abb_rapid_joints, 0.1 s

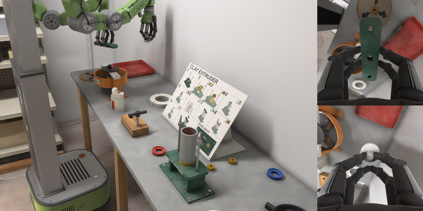R joints -16 16 56 45 107 162 110, 568 -60 291, 0 0 -100, 97 24 0, 10, tips 19 -12 146, 18 13 146, -18 4 146, -18 -6 146. L joints -21 -49 88 78 109 161 -21, 357 93 247, -1 0 -100, 88 48 0, 34, tips 18 25 146, 18 -25 147, -18 -25 146, -18 25 146. Torso joints 806. Base. Camera -349 -1572 756, 49 74 -46, 84 -54 2
T_ROB_R: MoveAbsJ [-15.9,16.1,56.3,45.3,107.3,162.1,109.6], vmax, fine, tool0;
T_ROB_R: g_MoveTo 9.6;
T_ROB_R: Set_thumb [18.7,-12.5,146.0];
T_ROB_R: Set_index [18.4,13.1,145.5];
T_ROB_R: Set_middle [-18.4,4.0,145.9];
T_ROB_R: Set_ring [-18.4,-5.9,145.8];
T_ROB_L: MoveAbsJ [-20.9,-49.1,87.9,78.2,108.9,160.6,-21.4], vmax, fine, tool0;
T_ROB_L: g_MoveTo 33.6;
T_ROB_L: Set_thumb [18.0,24.6,146.5];
T_ROB_L: Set_index [18.4,-25.0,146.7];
T_ROB_L: Set_middle [-18.4,-24.9,146.4];
T_ROB_L: Set_ring [-18.4,24.8,146.0];
Set_torso [805.6];
Set_base [0.0,0.0,0.0];

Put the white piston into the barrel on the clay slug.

T_ROB_R: MoveAbsJ [-15.7,15.4,57.1,45.3,107.2,162.4,109.3], vmax, fine, tool0;
T_ROB_R: g_MoveTo 0.0;
T_ROB_R: Set_thumb [18.7,6.3,136.7];
T_ROB_R: Set_index [18.4,-14.4,131.6];
T_ROB_R: Set_middle [-18.4,-23.1,129.1];
T_ROB_R: Set_ring [-18.4,21.0,129.9];
T_ROB_L: MoveAbsJ [-21.3,-49.3,88.2,78.2,108.7,160.7,-21.2], vmax, fine, tool0;
T_ROB_L: g_MoveTo 18.6;
T_ROB_L: Set_thumb [18.0,0.8,137.0];
T_ROB_L: Set_index [18.4,8.6,132.0];
T_ROB_L: Set_middle [-18.4,7.1,133.3];
T_ROB_L: Set_ring [-18.4,-6.7,132.7];
Set_base [-1.7,-3.9,-0.2];
